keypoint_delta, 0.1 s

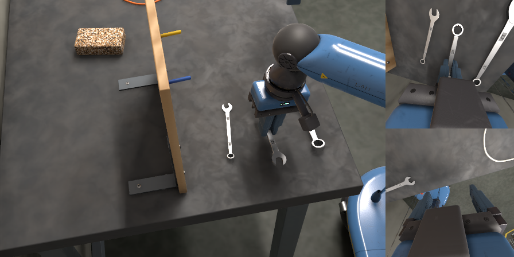R 161 722 850, 0 100 0, -4 0 100, 94. L 93 812 540, -14 99 -1, 96 14 24, 9. Camera 853, -6 83 55, 100 7 0

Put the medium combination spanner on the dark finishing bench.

R500500500 L487512497522498500539506507
